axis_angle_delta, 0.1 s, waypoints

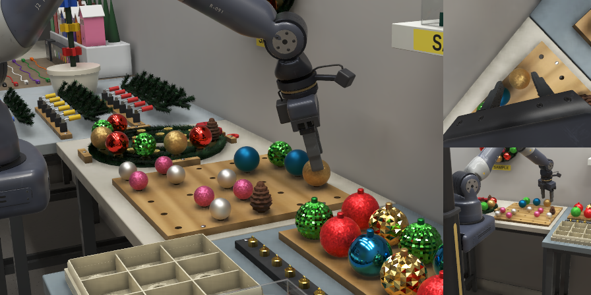R 608 -248 57, 25 0 -97, -49 -86 -13, 62. Base. Camera -32 -1342 423, 37 89 -26, 92 -40 -4

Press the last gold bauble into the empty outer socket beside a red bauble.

position: 0.0 0.0 -2.3; rotation: -0.57 0.14 0.81 0.2
base: 0.1 0.0 0.0
